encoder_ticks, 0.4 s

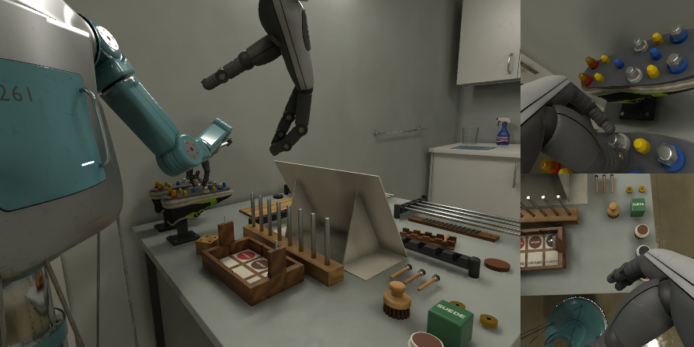R joints 84 18 -70 82 -84 95 -115, 414 -6 423, -72 23 -65, 69 19 -70, 96, tips 15 -12 123, 21 106 124, 4 106 125. L joints 29 16 77 86 -62 -104 82, 107 645 186, 0 1 -100, 100 -8 0, 12, tips 15 -28 125, 16 -66 125, 6 -44 74. Torso joints 477. Base. Camera 482 -394 416, -13 97 -18, 99 13 -4
3000,2249,1256,2978,1089,3130,737,96,15,-12,123,21,106,124,4,106,125,2375,2226,2925,3031,1344,867,2981,12,15,-28,125,16,-66,125,6,-44,74,477,0,0,2048

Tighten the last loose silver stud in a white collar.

2999,2248,1256,2977,1090,3130,736,96,15,-12,123,21,106,124,4,106,125,2388,2230,2932,3015,1327,867,2993,12,15,-28,125,15,-65,125,6,-44,74,477,0,0,2048
